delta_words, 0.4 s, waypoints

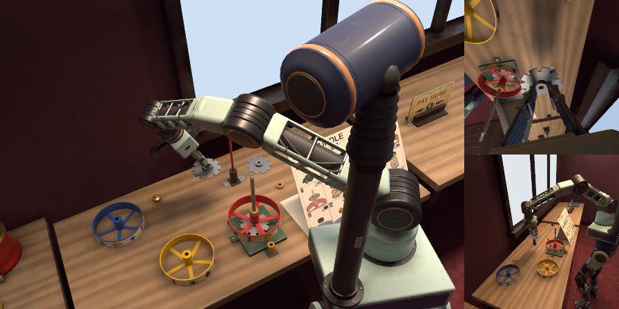R -159 951 990, 36 90 25, -56 -1 83, 27. Base. Camera 1166, -5 68 73, 100 7 0

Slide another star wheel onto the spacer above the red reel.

R right 84 up 87 near 64 tipaway 1 cw 23 tipright 2 close 27 B500500500
